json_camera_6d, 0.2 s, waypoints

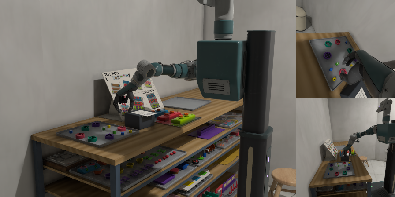R -112 55 1563, 1 98 20, -100 -1 8, 31, tips 15 24 124, 24 69 125, 7 70 125, -10 40 66, -21 39 59. Base. Camera 484, 0 -98 -20
{"arm": {"position": [-0.112, 0.055, 1.563], "rotation": [-0.082, 0.198, -0.977, -0.997, -0.005, 0.083], "gripper": 0.031, "thumb": [0.015, 0.024, 0.124], "index": [0.024, 0.069, 0.125], "middle": [0.007, 0.070, 0.125], "ring": [-0.010, 0.040, 0.066], "little": [-0.021, 0.039, 0.059]}, "base": [0.000, 0.000, 0.000]}

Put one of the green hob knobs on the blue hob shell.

{"arm": {"position": [-0.112, 0.055, 1.563], "rotation": [-0.082, 0.197, -0.977, -0.997, -0.006, 0.083], "gripper": 0.031, "thumb": [0.015, 0.024, 0.124], "index": [0.024, 0.069, 0.125], "middle": [0.006, 0.070, 0.125], "ring": [-0.010, 0.040, 0.066], "little": [-0.021, 0.039, 0.059]}, "base": [0.009, 0.049, -0.026]}
